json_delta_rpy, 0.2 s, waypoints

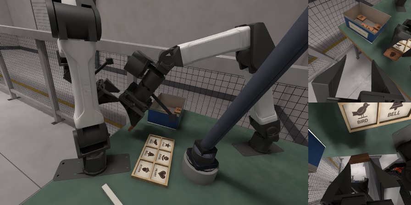R 190 168 69, 25 45 -86, -89 46 -2, 54. L 322 238 116, 10 -74 -66, -99 0 -16, 71. Camera -254 232 358, 87 -24 -43, -22 -97 10

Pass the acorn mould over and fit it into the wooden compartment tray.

{"right": {"position": {"x": 1.1, "y": 5.2, "z": -4.1}, "rotation": {"roll": -1.0, "pitch": 0.8, "yaw": 0.0}, "grip": 0.68}, "left": {"position": {"x": 6.6, "y": 6.9, "z": 0.1}, "rotation": {"roll": -0.4, "pitch": -0.1, "yaw": 2.0}}}
